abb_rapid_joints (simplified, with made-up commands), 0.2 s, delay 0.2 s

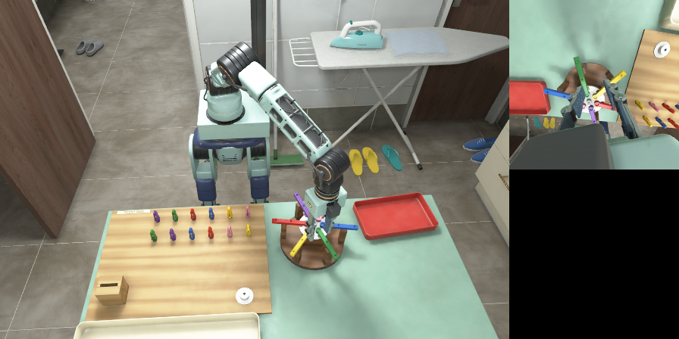R joints -10 47 30 76 -25 63 20, 555 279 183, 1 0 -100, 40 -92 1, 46. Torso joints 452. Base. Camera 1163 82 1131, -67 1 -74, 4 100 -2
MoveAbsJ [-10.3,46.7,29.9,76.1,-24.6,63.1,20.0], v10, fine, tool0;
g_MoveTo 46.1;
Set_torso [451.6];
Set_base [0.0,0.0,0.0];

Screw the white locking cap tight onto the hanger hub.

MoveAbsJ [1.4,49.6,32.7,74.2,-27.5,64.0,1.8], v300, fine, tool0;
g_MoveTo 46.6;
Set_base [0.0,0.1,0.0];
